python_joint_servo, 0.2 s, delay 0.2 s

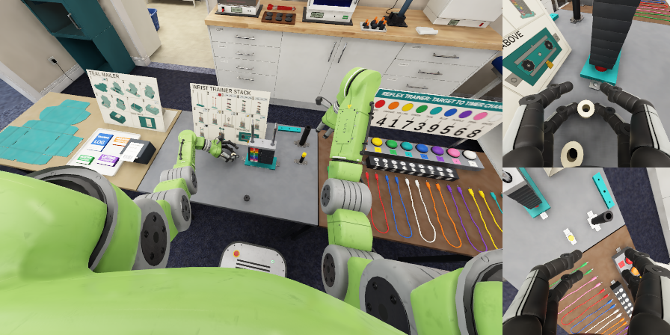R joints 0 14 60 51 127 139 156, 634 -192 275, 26 0 -96, 84 -49 23, 63, tips 18 -13 146, 18 66 147, -18 66 147, -18 -13 147. L joints 24 31 7 35 87 -103 15, 604 206 35, 25 -78 -57, -95 -31 0, 39, tips 18 27 147, 18 -28 147, -18 -19 146, -18 18 146. Torso joints 729. Base. Camera 100 14 799, 49 10 -87, 19 -98 0
right.servo_j([-0.008, 0.239, 1.043, 0.883, 2.211, 2.429, 2.727])
right.gripper.move(0.063)
right.move_thumb(0.018, -0.013, 0.146)
right.move_index(0.018, 0.066, 0.147)
right.move_middle(-0.018, 0.066, 0.147)
right.move_ring(-0.018, -0.013, 0.147)
left.servo_j([0.418, 0.543, 0.125, 0.618, 1.520, -1.803, 0.269])
left.gripper.move(0.039)
left.move_thumb(0.018, 0.027, 0.147)
left.move_index(0.018, -0.028, 0.147)
left.move_middle(-0.018, -0.019, 0.146)
left.move_ring(-0.018, 0.018, 0.146)
torso.move(0.729)
base.move(0.000, 0.000, 0.000)

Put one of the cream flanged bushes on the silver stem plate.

right.servo_j([-0.008, 0.238, 1.044, 0.883, 2.210, 2.429, 2.727])
left.servo_j([0.419, 0.491, 0.185, 0.670, 1.540, -1.850, 0.339])
left.move_middle(-0.018, -0.003, 0.141)
left.move_ring(-0.018, 0.003, 0.140)
